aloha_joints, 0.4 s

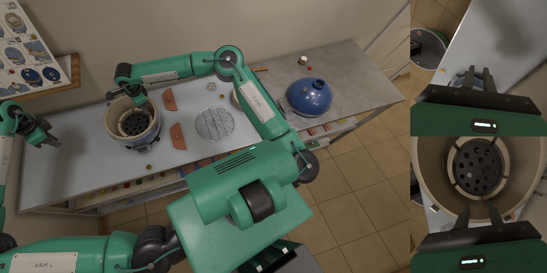R joints 109 -2 -109 67 -65 80 146, 634 108 191, 0 1 -100, 99 14 1, 40. L joints 114 63 -99 90 -79 103 -49, 584 450 281, -1 0 -100, 97 23 -1, 19. Torso joints 577. Base. Camera 63 87 940, 37 -19 -91, -48 -87 -1
[1.994, 1.100, -1.722, 1.575, -1.377, 1.800, -0.855, 0.17, 1.907, -0.038, -1.898, 1.165, -1.127, 1.399, 2.545, 0.36, 0.577, 0.000, 0.000, 0.000]

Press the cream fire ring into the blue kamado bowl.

[1.993, 1.101, -1.723, 1.575, -1.378, 1.799, -0.856, 0.17, 1.965, 0.179, -1.877, 1.361, -1.143, 1.435, 2.356, 0.36, 0.577, 0.000, 0.000, 0.000]
